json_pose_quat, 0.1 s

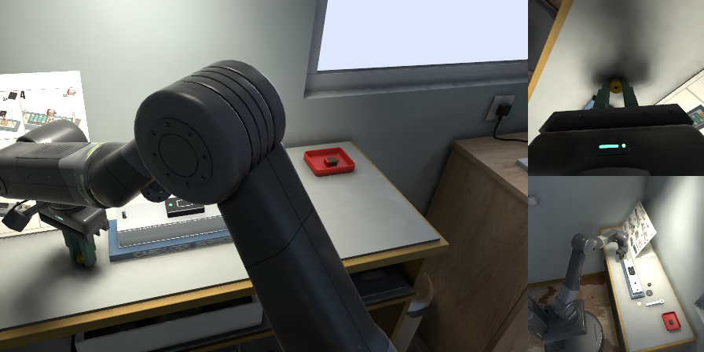R 533 367 23, 0 1 -100, 71 71 0, 22. Base. Camera -51 255 587, 76 -29 -58, -31 -95 7
{"arm": {"position": [0.533, 0.367, 0.023], "rotation": [0.001, -0.381, -0.924, -0.002], "gripper": 0.022}, "base": [0.000, 0.000, 0.000]}

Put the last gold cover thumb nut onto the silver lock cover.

{"arm": {"position": [0.533, 0.366, 0.044], "rotation": [0.002, -0.373, -0.928, -0.002], "gripper": 0.000}}
